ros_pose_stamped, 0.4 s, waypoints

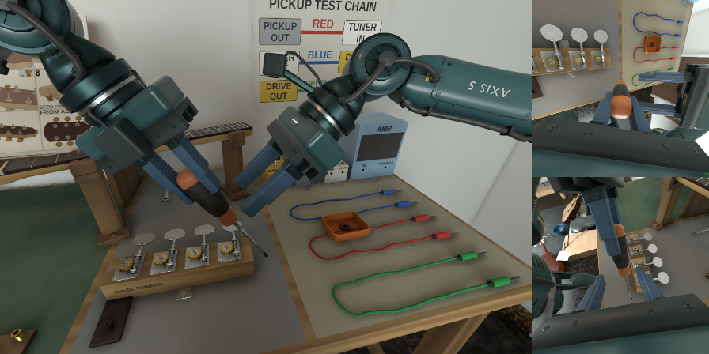R 376 -55 206, 1 72 -69, 100 -1 0, 54. L 380 7 218, 0 -51 -86, -25 -83 50, 28. Base. Camera 117 -21 375, 85 -19 -49, -22 -97 0
right_pose: {position: {x: 0.3761, y: -0.0553, z: 0.2058}, orientation: {x: -0.653, y: -0.648, z: -0.280, w: 0.274}}
right_gripper: {position: 0.0544}
left_pose: {position: {x: 0.3803, y: 0.0067, z: 0.2182}, orientation: {x: 0.956, y: -0.122, z: 0.033, w: 0.265}}
left_gripper: {position: 0.0284}
base: {forward: 0.0000, left: 0.0000, turn_left: 0.000}

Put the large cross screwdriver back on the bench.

right_pose: {position: {x: 0.3692, y: -0.0268, z: 0.1856}, orientation: {x: -0.652, y: -0.653, z: -0.272, w: 0.272}}
left_pose: {position: {x: 0.3662, y: 0.0024, z: 0.1915}, orientation: {x: 0.934, y: -0.007, z: 0.000, w: 0.356}}
left_gripper: {position: 0.0000}
